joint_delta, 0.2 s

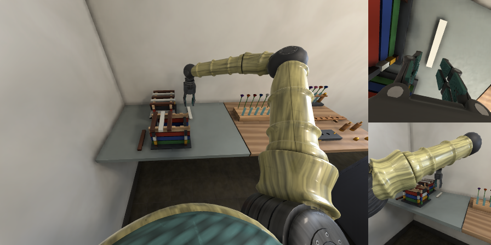R joints 122 48 44 85 114 73 -134, 825 -424 127, -1 1 -100, -36 -93 -1, 46. Torso joints 547. Base. Head -26 41. Camera 126 -39 624, 68 -33 -66, -44 -90 0

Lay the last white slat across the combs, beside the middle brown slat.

R464497498474490472482500 B500500500
